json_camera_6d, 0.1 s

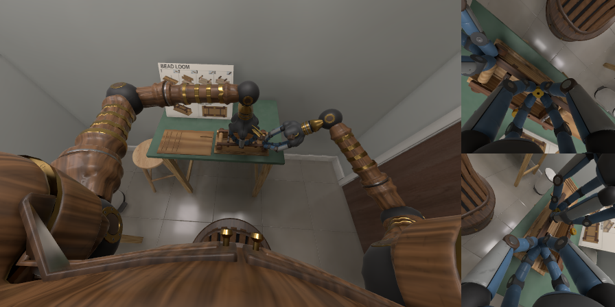R 182 -51 775, -76 30 57, 5 -85 52, 7, tips 0 -14 178, 11 -1 178, 1 13 179, -6 0 172. L 59 -59 772, 0 53 85, -16 84 -52, 18, tips 0 19 179, 19 0 178, 0 -19 179, -19 0 178. Base. Camera 725, 0 -52 -85
{"right": {"position": [0.182, -0.051, 0.775], "rotation": [-0.644, -0.427, -0.635, 0.050, -0.851, 0.522], "gripper": 0.007, "thumb": [0.000, -0.014, 0.178], "index": [0.011, -0.001, 0.178], "middle": [0.001, 0.013, 0.179], "ring": [-0.006, 0.000, 0.172]}, "left": {"position": [0.059, -0.059, 0.772], "rotation": [0.987, 0.135, -0.086, -0.160, 0.839, -0.520], "gripper": 0.018, "thumb": [0.000, 0.019, 0.179], "index": [0.019, 0.000, 0.178], "middle": [0.000, -0.019, 0.179], "ring": [-0.019, 0.000, 0.178]}, "base": [0.000, 0.000, 0.000]}

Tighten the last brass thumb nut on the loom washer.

{"right": {"position": [0.181, -0.049, 0.777], "rotation": [-0.644, -0.428, -0.634, 0.050, -0.850, 0.524], "gripper": 0.000, "thumb": [0.000, -0.011, 0.177], "index": [0.007, 0.000, 0.176], "middle": [0.001, 0.008, 0.176], "ring": [-0.014, 0.000, 0.177]}, "left": {"position": [0.059, -0.060, 0.771], "rotation": [0.839, 0.460, -0.290, -0.543, 0.714, -0.442], "gripper": 0.004, "thumb": [0.000, 0.004, 0.170], "index": [-0.003, 0.000, 0.165], "middle": [0.000, 0.004, 0.164], "ring": [0.003, 0.000, 0.165]}, "base": [0.000, 0.000, 0.000]}
